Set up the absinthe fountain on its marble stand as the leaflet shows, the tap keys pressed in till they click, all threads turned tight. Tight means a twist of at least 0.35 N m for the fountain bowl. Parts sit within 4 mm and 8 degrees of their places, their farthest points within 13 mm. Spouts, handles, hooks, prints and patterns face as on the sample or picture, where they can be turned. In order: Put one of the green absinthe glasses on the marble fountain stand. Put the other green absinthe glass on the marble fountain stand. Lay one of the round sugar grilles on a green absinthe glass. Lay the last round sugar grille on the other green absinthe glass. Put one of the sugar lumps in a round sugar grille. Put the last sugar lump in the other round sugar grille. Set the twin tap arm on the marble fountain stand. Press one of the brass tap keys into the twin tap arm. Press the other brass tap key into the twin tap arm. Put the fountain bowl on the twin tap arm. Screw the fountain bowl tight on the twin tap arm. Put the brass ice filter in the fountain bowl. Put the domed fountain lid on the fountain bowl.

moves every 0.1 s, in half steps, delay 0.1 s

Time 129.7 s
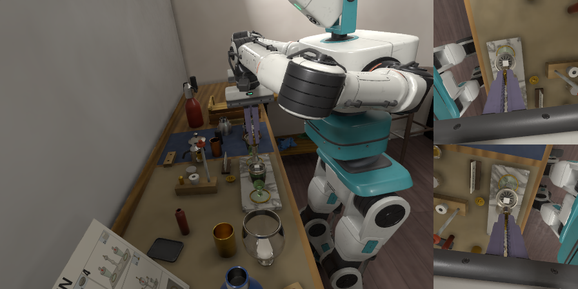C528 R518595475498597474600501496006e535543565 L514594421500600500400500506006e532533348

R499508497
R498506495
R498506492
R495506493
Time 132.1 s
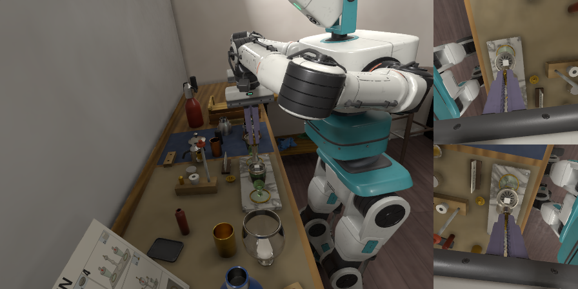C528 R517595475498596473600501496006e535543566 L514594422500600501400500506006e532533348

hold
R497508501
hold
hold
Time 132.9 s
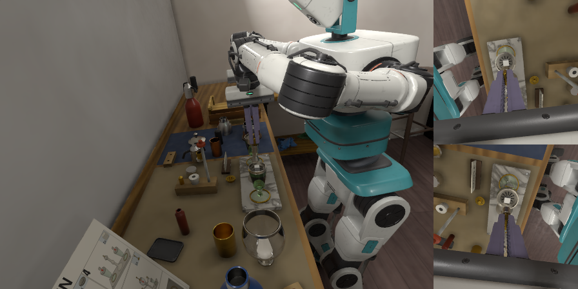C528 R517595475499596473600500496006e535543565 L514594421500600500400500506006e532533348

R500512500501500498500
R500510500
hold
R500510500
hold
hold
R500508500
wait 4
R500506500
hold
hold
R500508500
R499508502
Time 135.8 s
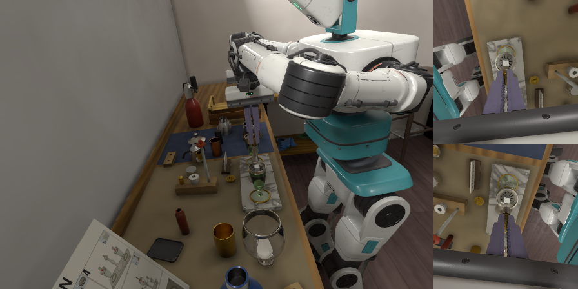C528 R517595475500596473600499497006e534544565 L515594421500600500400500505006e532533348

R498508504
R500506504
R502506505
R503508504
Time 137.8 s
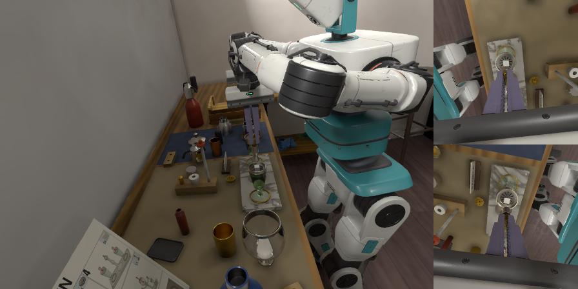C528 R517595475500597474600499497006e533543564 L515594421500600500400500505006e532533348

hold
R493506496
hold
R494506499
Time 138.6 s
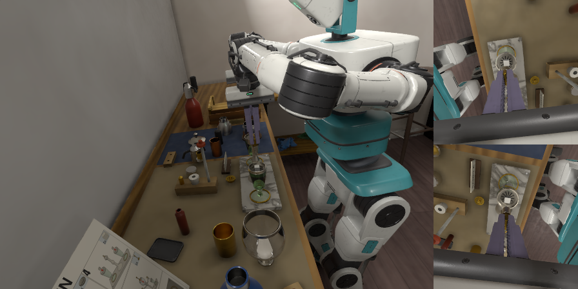C528 R517595475500596472600499497006e534544565 L515594421501600500400501505006e532533348

R500508509
R501508507
R501506507
R500508504
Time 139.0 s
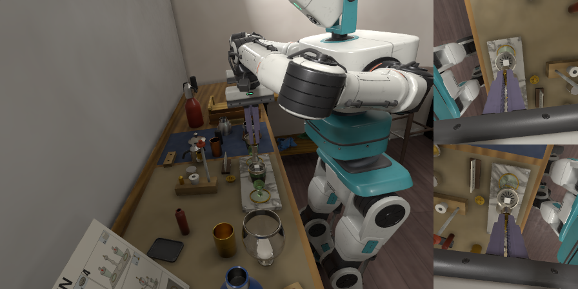C528 R517595475500596471600499496006e536545566 L515594421500600501400500506006e532533348

R501508503
R499508502
hold
R499508502
hold
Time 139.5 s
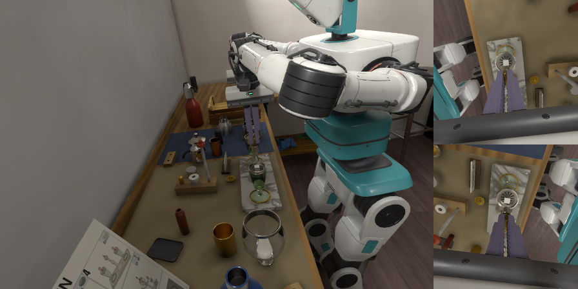C528 R517595475500596472600499496006e535544566 L515594421500600501400500506006e532533348

R500508500
R500506500
hold
R503508504
R504508505
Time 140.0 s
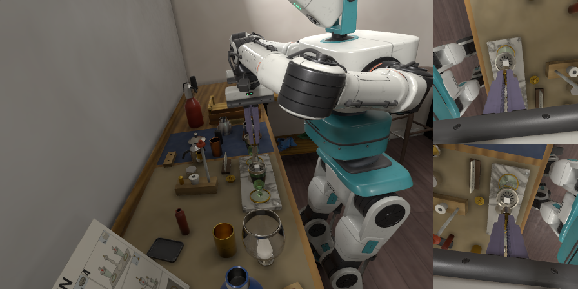C528 R517595475500596472600499496006e535544566 L514594421500600501400500506006e532533348

R504506505
R505506503
R505508503
hold
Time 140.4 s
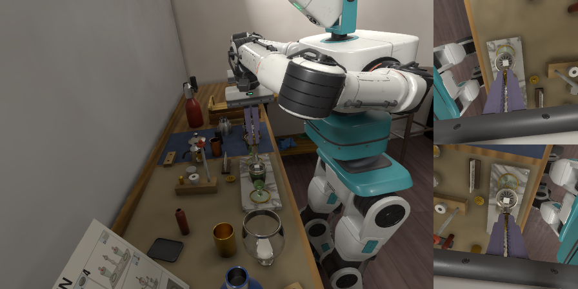C528 R518595475499596472600500496006e535544566 L514594421500600501400500506006e532533348

R504508502
hold
R503506499
R502508496
hold
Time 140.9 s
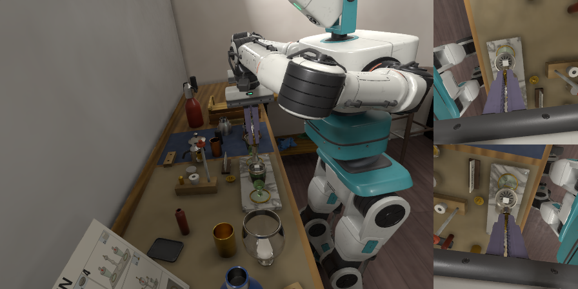C528 R518595475499596472600500496006e535544566 L514594421500600500400500506006e532533348

R500506496
R497506494
R498506492
R496506491
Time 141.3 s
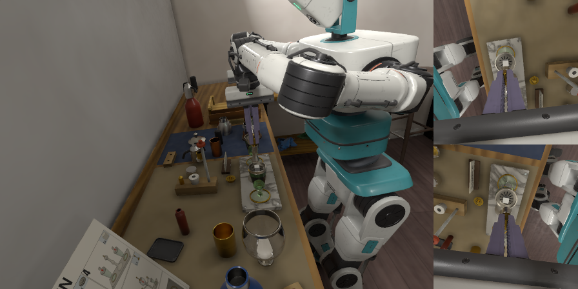C528 R518595475500596474600499496006e534544565 L514594421500600500400500505006e532533348

R494506490
R494506490
R495506488
R493506487
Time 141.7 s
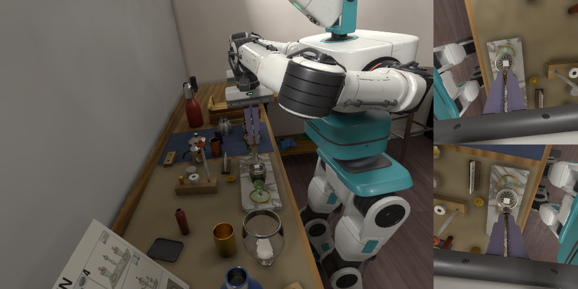C528 R517595475500597475600499496006e533544564 L514595421500600500400500505006e532533348

hold
R494506490
hold
hold
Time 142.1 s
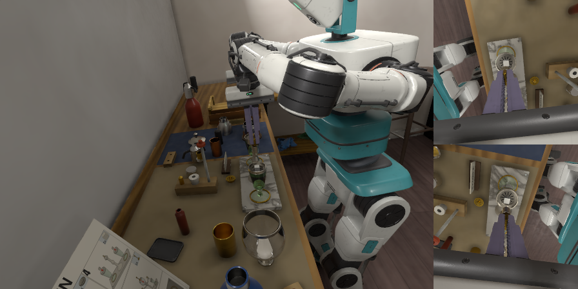C528 R517595475500597475600499497006e533543564 L515595421500600500400500505006e532533348

R497506489 L498506499
R498508492 L498508499
R501510494 L498512499
L498514499
R500512496
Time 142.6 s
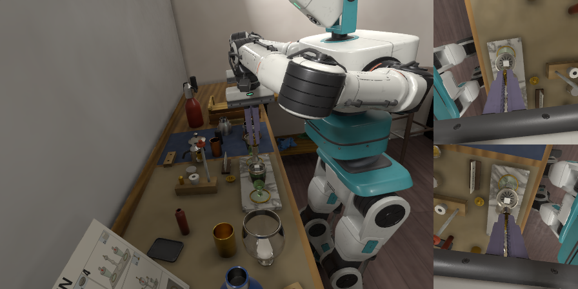C528 R517595475499597474600500496006e533544564 L515595421500600500400500505006e531534348

hold
hold
R500518496 L498518499
R502526496 L498524499
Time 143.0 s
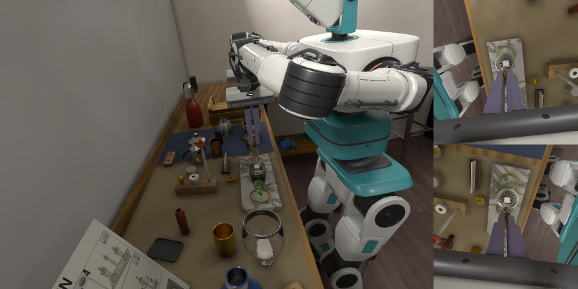C528 R517595475499596473600500496006e534544565 L515595421500600500400500505006e531534348

R502532496 L498530499
R501536498 L498536499
L498536499
hold
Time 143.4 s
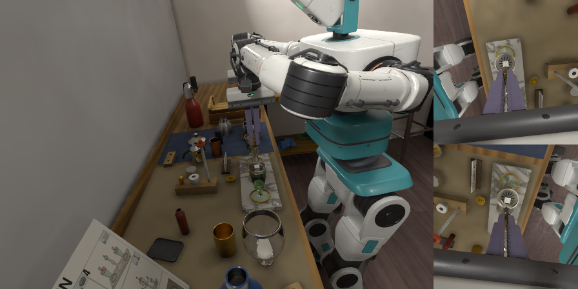C528 R517596475498596472600501496006e535545566 L515596421499600500400499505006e531534348

hold
hold
R501516498 L498514499
R501502498502500496514 L498502499499500497514
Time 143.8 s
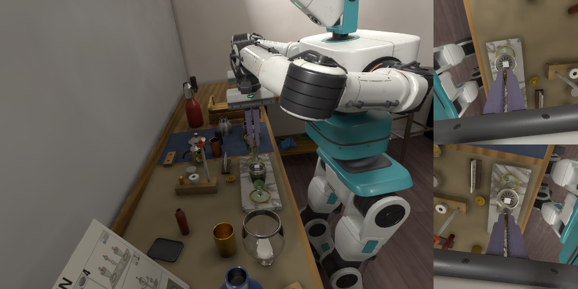C528 R517596475498596472600501496006e535545566 L515596421499600500400499505006e531534348

R501500498 L498500499
L500498500500500500500
hold
hold
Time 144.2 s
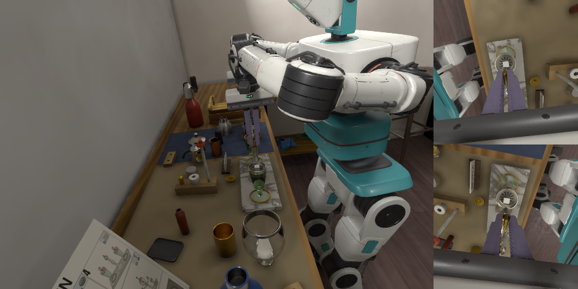C528 R517596475499596473600499496020e534545565 L514596421500600500400500505018e531534348

hold
hold
L500502500
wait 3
R500488500
R500474500
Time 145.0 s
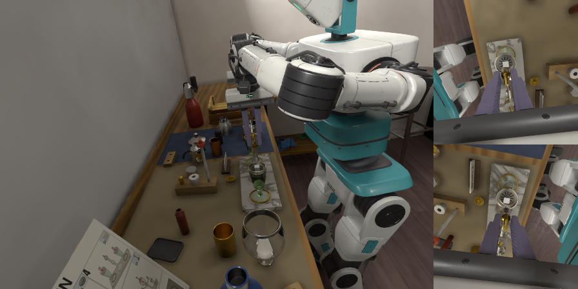C528 R517596475500596473600499496020e534545565 L514596421500600500400500505020e531534348

R496458503
R490448510 L500498500
R469458533 L500490500
R449474557 L500476500
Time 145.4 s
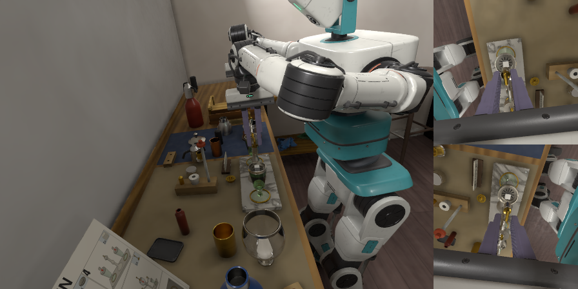C528 R516587476499596473600500496020e534542565 L514596421500600500400500505020e531534348

R440488570e525508520 L499460493500498500500
R437498571e524508520 L498454478500494500500
R443502563 L494480444500488500500
R455504550 L491514416500480500500
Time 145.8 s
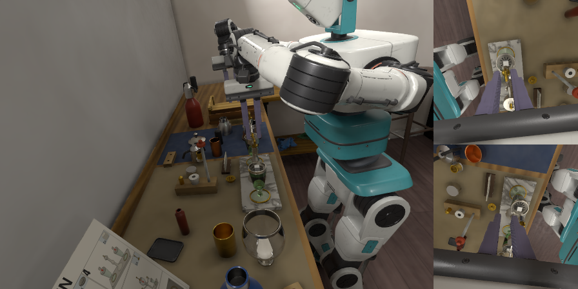C528 R505583488500596472600499496020e540543569 L514589420500600500400500504020e533531347

R473502529 L490534406500478500500
L490540406500478500540e554528434
L491542407498478499540
L491542407498478499540
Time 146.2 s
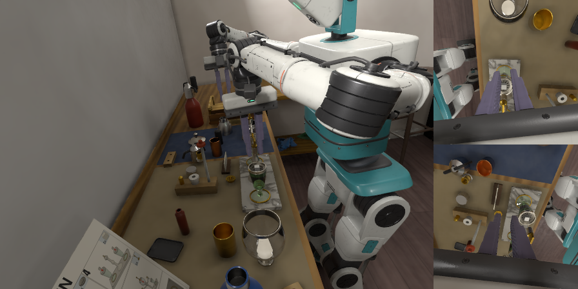C528 R497584497500596473600499496020e541545571 L512594399500600501401500487020e544536332

L490544408500478500540
L490544408500478500540
L490544408498478499540
L490544413497478501540
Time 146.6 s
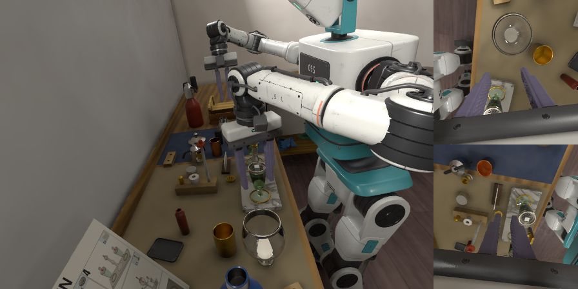C528 R497584497500596473600499496020e541545571 L510603378500600501404501471060e557544320

L493548433499480502540
L497548455500484500540
L496530478498490499534
L497510494
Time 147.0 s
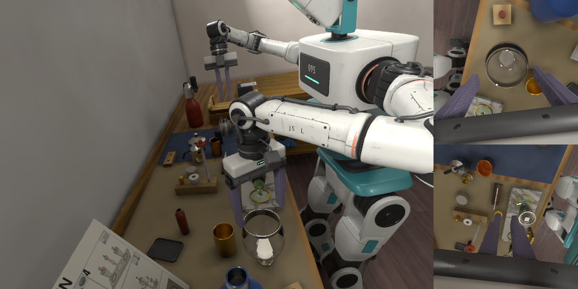C528 R497584497499596473600499496020e541545571 L509614363500600501410501457113e566550315

L499500502499500502500
hold
hold
L500500500
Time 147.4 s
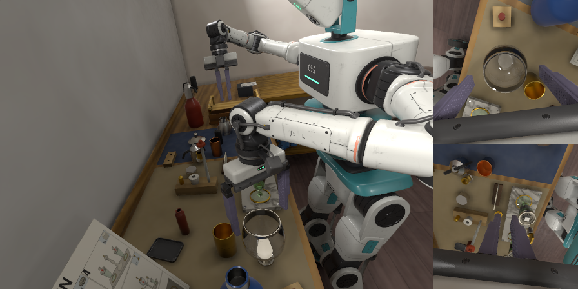C528 R497584497499596473600499496020e541545571 L508615362500600500411500455128e567550315

hold
L500516500
L501544498e500508500
L502564496e500510500
L501572498
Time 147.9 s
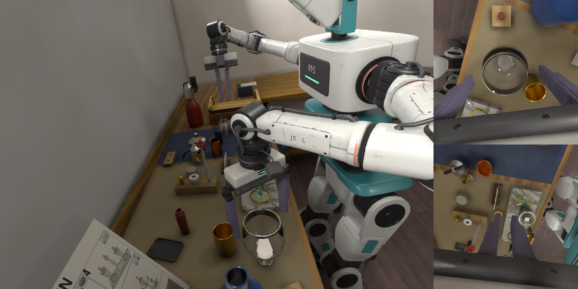C528 R497584497499596473600499496020e541545571 L508619362500600500411500455128e567551315

L500564500500500500493
L500548500
L500528500
hold
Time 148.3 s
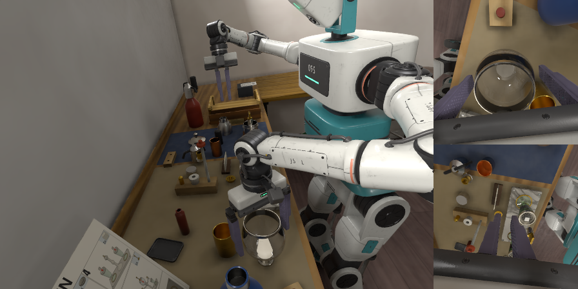C528 R497584497500596473600499496020e541545571 L508632362500600500411500455128e566555315

L500502500500500500494
L500500500500500500493
hold
L500498500500500500493
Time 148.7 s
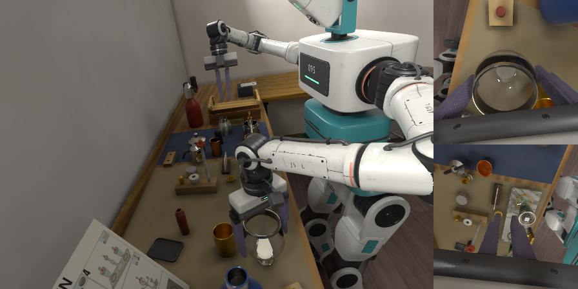C528 R497584497499596473600499496020e541545571 L509635362500600500411500455114e566555315

hold
L500500500500500500493
hold
hold
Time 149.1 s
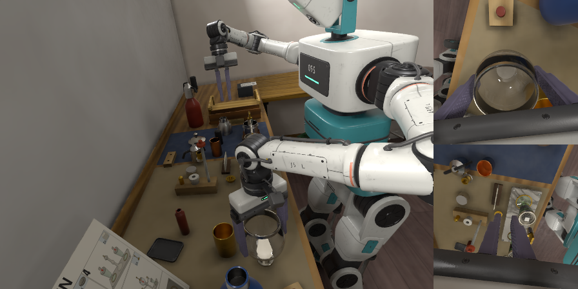C528 R497584497500596473600499496020e541545571 L509635362500600500411500455108e566555315

L500500500500500500504
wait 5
L498462499500506500500
L497422501500512500500
L499398502500514500500
L502390501500514500500
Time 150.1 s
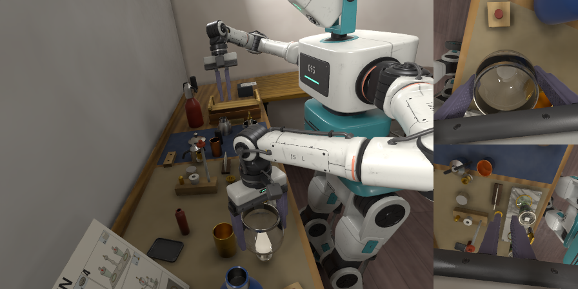C528 R497584497500596473600499496020e541545571 L508626362500600500409500459108e566553315

L499388502500516500500e498464504
L493392508500518500500e485462510
L483400527500520500500e466460520
L471414546500522500500e449458532
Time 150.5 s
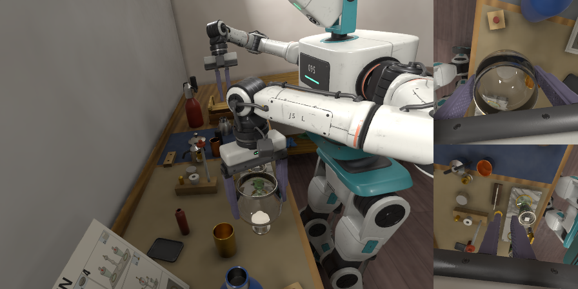C528 R497584497500596473600499496020e541545571 L508602363500600500404500471108e566546316

L458436566500522500500
L449460582499520502500
L444478590499520502500
L447486594500520500500
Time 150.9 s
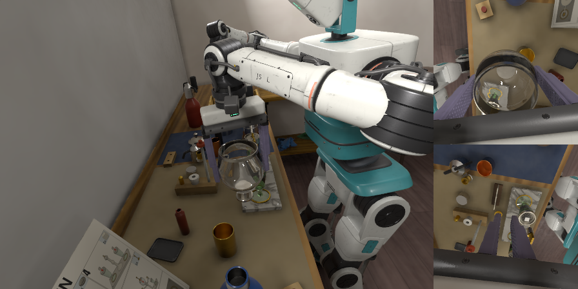C528 R497584497499596473600499496020e541545571 L499588377500600500401500487108e551538325

L454486598502520501500
L464486601501520503500e444478574
L482484604501522503500e454478573
L500484605502524501500e463480569
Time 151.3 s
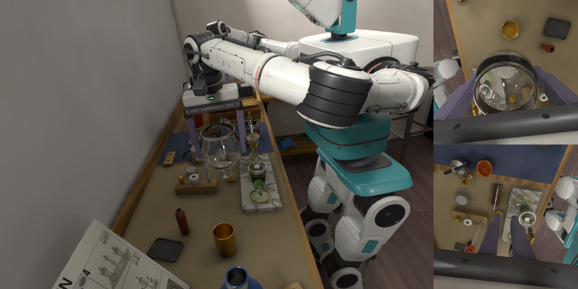C528 R497584497500596473600499496020e541545571 L489585398501600500400501503108e536533342

L521484600502522501500
L539484596500522500500
L555484591500522500500
L565486585502520501500
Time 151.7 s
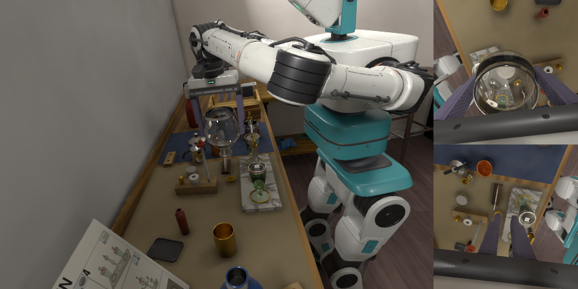C528 R497584497500596473600499496020e541545571 L493582421500600499402500521108e528529357

R500500500 L570486581502518501500
L572486577500518500500
L568488573501518498500
L557490563501516498500
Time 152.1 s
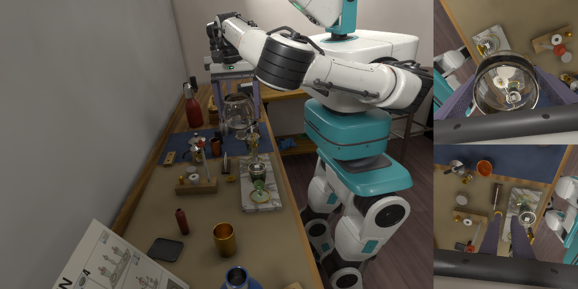C528 R497584497500596473600499496020e541545571 L508579439499600499406500535108e526526368

L533492536
L509496512
hold
hold
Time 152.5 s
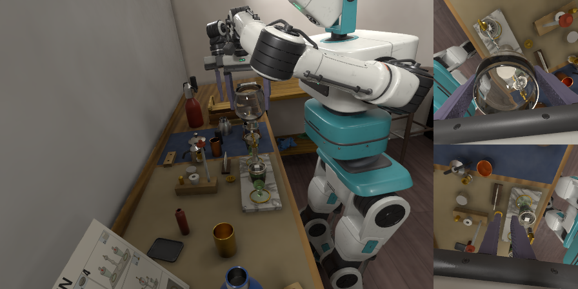C528 R497584497500596473600499496020e541545571 L516577448500600500409500542108e525524375

hold
hold
L501514498e500500496
L499528497e499506493
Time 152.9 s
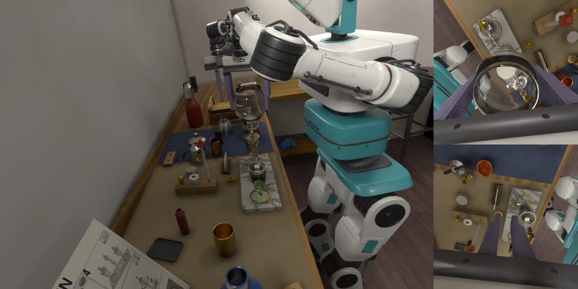C528 R497584497500596473600499496020e541545571 L516578448500600500409500542108e525524375

L498528499
L500524500
L500518500
L500512500
